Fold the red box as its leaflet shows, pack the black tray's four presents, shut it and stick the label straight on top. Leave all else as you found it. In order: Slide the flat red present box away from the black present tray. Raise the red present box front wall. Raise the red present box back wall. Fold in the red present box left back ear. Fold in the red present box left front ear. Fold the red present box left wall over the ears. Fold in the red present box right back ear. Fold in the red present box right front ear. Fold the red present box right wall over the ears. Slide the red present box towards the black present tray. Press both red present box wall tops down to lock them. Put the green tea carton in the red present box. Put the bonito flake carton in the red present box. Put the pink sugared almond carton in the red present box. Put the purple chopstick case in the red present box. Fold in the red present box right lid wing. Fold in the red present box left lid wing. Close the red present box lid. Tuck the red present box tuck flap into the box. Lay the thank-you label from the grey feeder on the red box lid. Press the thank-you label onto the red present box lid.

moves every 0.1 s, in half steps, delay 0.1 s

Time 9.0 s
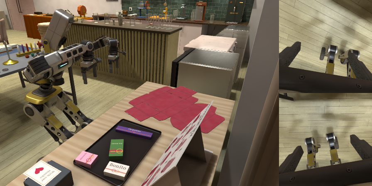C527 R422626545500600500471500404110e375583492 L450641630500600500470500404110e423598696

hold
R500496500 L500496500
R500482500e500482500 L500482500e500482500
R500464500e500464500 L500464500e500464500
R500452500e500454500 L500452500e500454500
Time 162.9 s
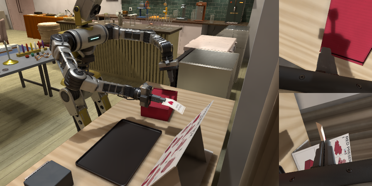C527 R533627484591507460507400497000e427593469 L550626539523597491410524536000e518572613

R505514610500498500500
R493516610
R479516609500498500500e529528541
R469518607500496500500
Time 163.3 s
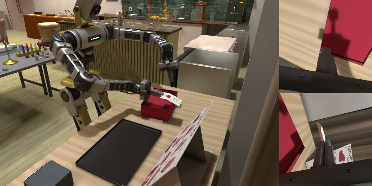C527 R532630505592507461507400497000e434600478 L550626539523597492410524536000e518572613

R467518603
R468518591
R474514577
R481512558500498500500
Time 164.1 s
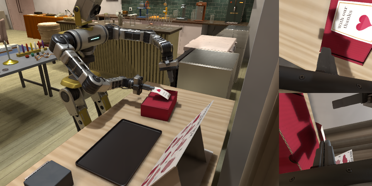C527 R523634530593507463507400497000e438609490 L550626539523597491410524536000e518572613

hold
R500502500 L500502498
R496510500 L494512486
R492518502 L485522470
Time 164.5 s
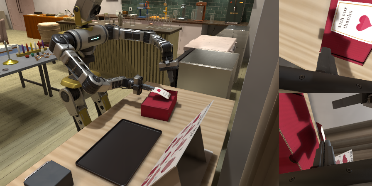C527 R522635530593507463507400497000e438609490 L550627538523597491410524536000e518572612

R494522502 L481530458
R498520500e502502506 L479536455
R500518500 L479540455
R498518500500500504500 L479542457
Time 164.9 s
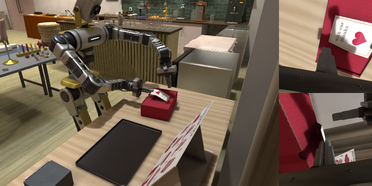C527 R522640530593508463507400497000e438610491 L545635528522597492410524536000e516576603

R496520502502500508500 L483542464
R496516502504500508500 L487538472
R498512502504500506500 L492534482
R498510502502500506500 L496530488
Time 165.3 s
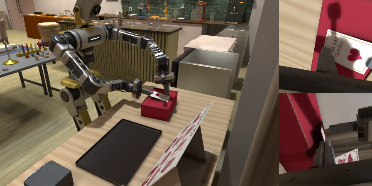C527 R521643530592513463512401495000e437611492 L543642522522597492410524536000e513580596

L498528494
L500522498
R500500500 L500514500
L500510500
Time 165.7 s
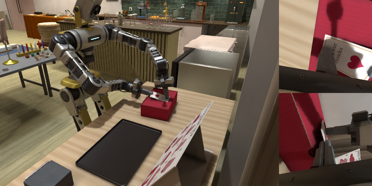C527 R521644530592514463513401495000e437611492 L543647522523597491410524536000e512583595

hold
R500500500500500500510
R500498500500500500509
R500496500500500500507
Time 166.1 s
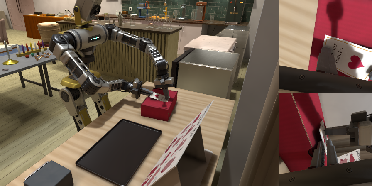C527 R521643530592514463513401495008e437611492 L543647522523597491410524536000e511583595

R500492500
R498490500
R484492504
R470494511 L498504502
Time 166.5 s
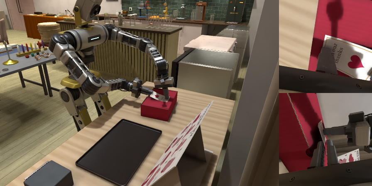C527 R520642531592514463513401495015e437611491 L543647522523597491410524536000e511583595

R447492521 L494492502
R429484522 L486482506
R430474482e471492459 L466482515
R442466435e460468427 L451496521
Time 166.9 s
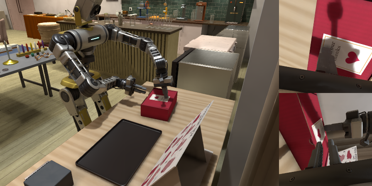C527 R505637530592515464514401495014e432612487 L538644524523597491410524536000e513582598

R450460409e446456411 L460516517
R452462407e438454416 L482524506
R458466417 L496518502
R464472433 L498504500
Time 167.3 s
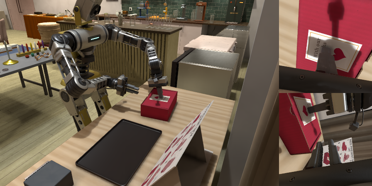C527 R496630514592514464513401495014e420602470 L534647525523597491410524536000e513584601

R479484463 L496492502
R494494486 L486480506
L466480515
L447496521e509494524
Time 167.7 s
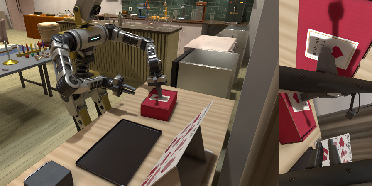C527 R494628509592514463513401495014e416599466 L530644527523597491410524536000e514583603

L456516517
L480526507
L496520500
L500504500
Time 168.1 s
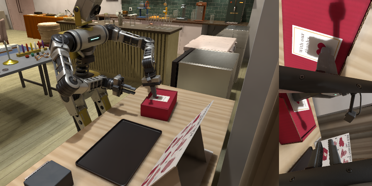C527 R494628509592514463513401495014e416600466 L525648529523597491410524536000e515584605

L500482500
L500456504500500500515
L499428522
L497414544500500500525
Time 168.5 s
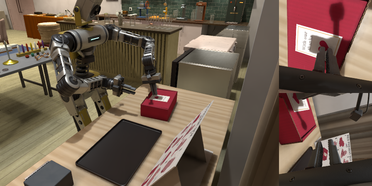C527 R494628509592514463513401495014e416600466 L524637532523597491410525536028e516580607

L496418564
L494430578500500500515
L490446590
R500500500500500500540 L488458596500500502510
